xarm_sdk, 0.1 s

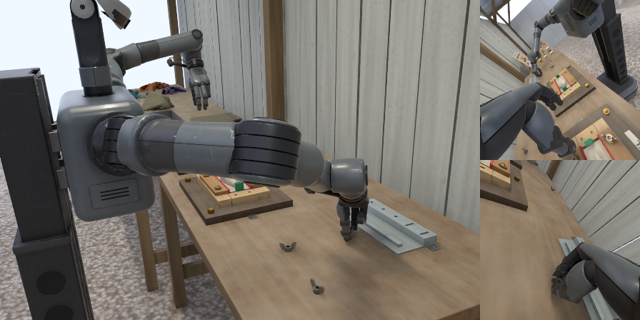R 578 -197 19, 0 0 -100, 70 71 0, 7, tips 16 32 124, 24 55 125, 6 57 125, -13 40 62. L 416 539 242, 0 0 -100, 0 100 0, 71, tips 16 -3 123, 27 -90 125, 6 -90 125, -13 -40 66. Base. Camera 23 -981 542, 32 89 -32, 93 -36 -6
right.set_servo_cartesian([577.8, -197.5, 18.7, 180.0, -0.3, 135.5])
right.set_gripper_position(64)
right.move_thumb(16.1, 32.0, 123.6)
right.move_index(24.2, 54.7, 125.0)
right.move_middle(5.6, 56.8, 124.7)
right.move_ring(-13.2, 40.2, 62.3)
left.set_servo_cartesian([416.3, 538.7, 241.7, -180.0, 0.3, -179.8])
left.set_gripper_position(626)
left.move_thumb(16.5, -3.0, 123.4)
left.move_index(27.5, -89.9, 125.1)
left.move_middle(5.6, -90.5, 124.7)
left.move_ring(-13.1, -39.9, 66.4)
base.move(0.0, 0.0, 0.0)

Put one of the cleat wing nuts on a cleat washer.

right.set_servo_cartesian([573.1, -180.1, 34.5, 180.0, -0.3, 138.0])
right.set_gripper_position(0)
right.move_thumb(18.5, 46.4, 119.1)
right.move_index(23.2, 46.5, 122.4)
right.move_middle(5.6, 51.5, 122.5)
right.move_ring(-13.2, 40.2, 61.2)
left.set_servo_cartesian([416.0, 538.9, 241.9, -180.0, 0.3, -179.8])
left.set_gripper_position(630)
left.move_thumb(16.4, -3.0, 123.4)
left.move_index(27.7, -89.7, 125.1)
left.move_middle(5.6, -89.9, 125.1)
left.move_ring(-13.3, -40.3, 66.0)
